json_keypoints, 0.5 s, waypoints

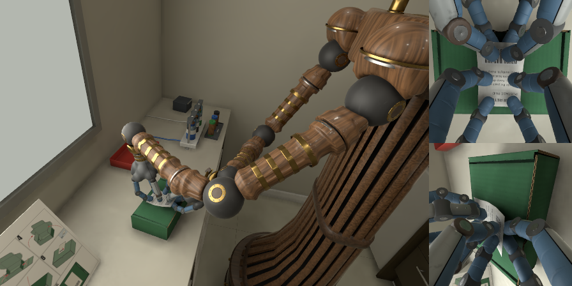R 598 230 100, 71 -7 -70, -44 73 -52, 14, tips 0 -16 179, 16 0 179, -1 17 179, -16 0 179. L 673 224 100, -30 2 -95, -61 76 21, 40, tips 0 30 179, 30 0 179, -1 -30 179, -29 0 179. Base. Camera 378 875 846, 11 -82 -56, -97 -21 12
{"right": {"points": [513.1, 239.0, 184.4, 605.5, 217.9, 109.0, 590.5, 242.7, 91.3], "thumb": [0.0, -16.0, 178.6], "index": [16.2, 0.3, 178.8], "middle": [-0.5, 17.5, 179.1], "ring": [-16.3, -0.5, 178.6]}, "left": {"points": [708.9, 221.9, 214.1, 654.3, 247.1, 106.1, 690.8, 201.7, 93.5], "thumb": [0.0, 29.6, 178.7], "index": [30.3, 0.1, 179.2], "middle": [-1.4, -29.7, 178.6], "ring": [-29.0, -0.2, 178.8]}, "base": [0.0, 0.0, 0.000]}

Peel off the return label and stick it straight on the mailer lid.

{"right": {"points": [500.1, 240.3, 187.5, 592.5, 219.1, 112.0, 577.4, 243.9, 94.2], "thumb": [0.0, -17.0, 178.6], "index": [16.4, 0.0, 178.9], "middle": [0.1, 17.1, 178.6], "ring": [-16.7, -0.4, 179.0]}, "left": {"points": [709.0, 221.7, 208.8, 651.7, 249.7, 101.9, 692.2, 199.0, 87.6], "thumb": [0.0, 29.7, 178.7], "index": [30.2, 0.0, 179.3], "middle": [-2.9, -36.7, 181.6], "ring": [-40.0, -3.2, 181.8]}, "base": [0.2, -0.1, 0.000]}
